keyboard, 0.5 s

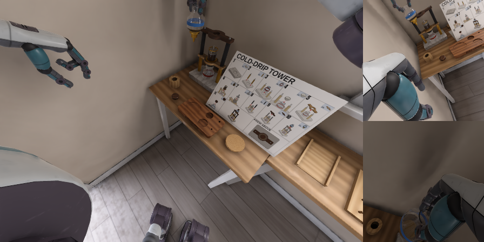R 63 162 688, -1 100 -1, -50 1 87, 33, tips 21 30 153, 30 83 154, 6 84 154. L -355 261 347, 0 100 0, -66 0 -75, 22, tips 21 -29 154, 22 -87 155, 9 -55 93. Base. Camera 553, 0 83 55, 100 0 0

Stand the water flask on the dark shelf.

R> d90 r50 w22 x15 L> x1
